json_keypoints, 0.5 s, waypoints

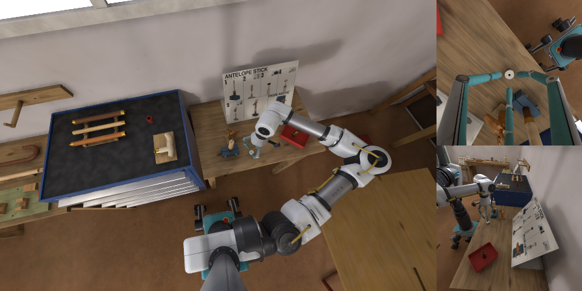R 445 -259 864, 0 0 -100, -35 94 0, 41, tips 0 -27 199, 23 13 199, -23 14 200. Base. Camera 184 -19 1713, 35 -6 -93, -18 -98 0
{"arm": {"points": [445.8, -259.1, 983.9, 455.9, -287.5, 863.8, 434.6, -230.6, 863.9], "thumb": [0.0, -26.9, 199.0], "index": [22.9, 13.1, 199.4], "middle": [-23.3, 13.6, 199.5]}, "base": [0.0, 0.0, 0.000]}

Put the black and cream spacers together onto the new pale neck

{"arm": {"points": [445.0, -258.6, 932.0, 455.5, -287.2, 812.0, 434.8, -230.0, 812.1], "thumb": [0.0, -26.1, 198.9], "index": [23.0, 13.1, 199.3], "middle": [-22.8, 12.8, 199.4]}, "base": [0.1, 0.0, 0.000]}
